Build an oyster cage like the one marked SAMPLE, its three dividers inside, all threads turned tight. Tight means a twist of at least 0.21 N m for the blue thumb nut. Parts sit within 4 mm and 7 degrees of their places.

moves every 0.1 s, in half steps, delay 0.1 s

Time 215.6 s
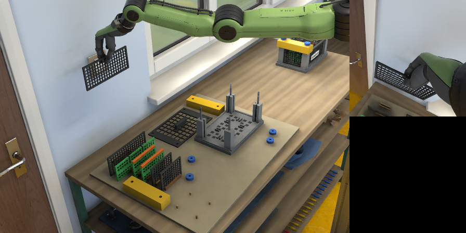C533 R435653570483598491422492562000t515539624i523554625m506555625r490543556e538620556

B456500499
B448500500
B442500500
B437500500
B433500499
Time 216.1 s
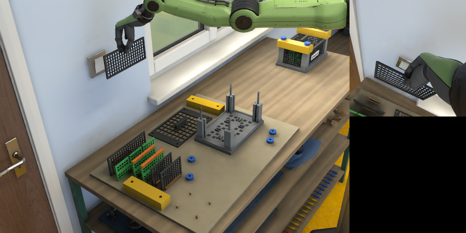C533 R452652591483598490422492562000t515539624i523554625m506554625r490543556e555620578

B429500500
B428500499
B428500500
B430500499
B432500500
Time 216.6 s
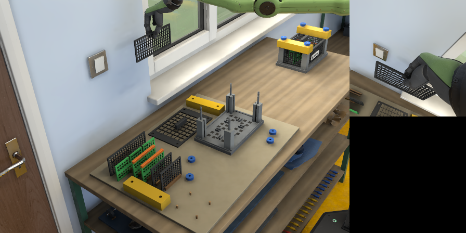C533 R476652621483598490422492562000t515539624i523554625m506554625r490543556e579620607

B437500500
B442500500
B448500499
B456500499
B464500500
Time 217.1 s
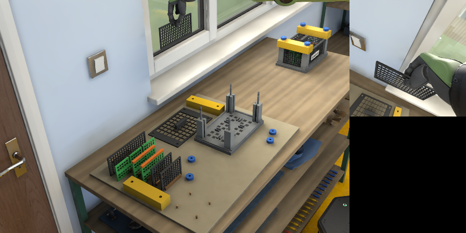C533 R495652645483598490422492562000t515539624i523554625m506554625r490543556e597620630

B474500500
B484500500
B493500500
hold
hold
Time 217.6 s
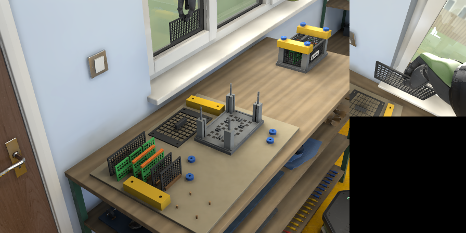C533 R502652653483598490422492562000t515539624i523554625m506554625r490543556e602620636

hold
hold
hold
R505510479500504498500
R509524455503506497500
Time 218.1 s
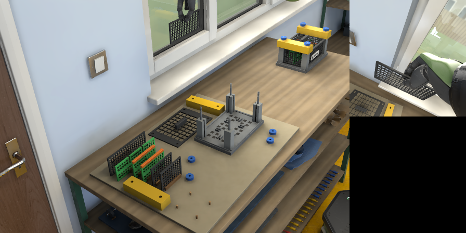C533 R502652653483598490422492562000t515539624i523554625m506555625r490543556e602621635

R515536430503510495500
R524542419503512495500
R533546413505512497500
R541548417504510499500
R546548423504508499500
